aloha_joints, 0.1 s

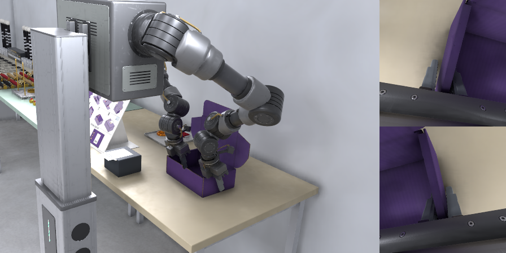R joints 59 22 -116 100 -49 -57 -17, 419 -169 26, 39 -5 -92, -8 -100 2, 15. L joints 63 6 -121 89 -52 -48 -12, 432 68 23, 36 0 -93, -4 -100 -2, 20. Torso joints 917. Base. Camera -568 -1089 716, 63 71 -32, 76 -65 6
[1.096, 0.101, -2.108, 1.561, -0.914, -0.831, -0.204, 0.18, 1.029, 0.389, -2.026, 1.746, -0.861, -0.994, -0.289, 0.13, 0.917, 0.000, 0.000, 0.000]

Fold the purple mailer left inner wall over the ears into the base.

[1.061, 0.079, -2.144, 1.523, -0.879, -0.918, -0.208, 0.23, 1.022, 0.388, -2.054, 1.742, -0.802, -1.035, -0.321, 0.13, 0.915, 0.000, 0.000, 0.000]
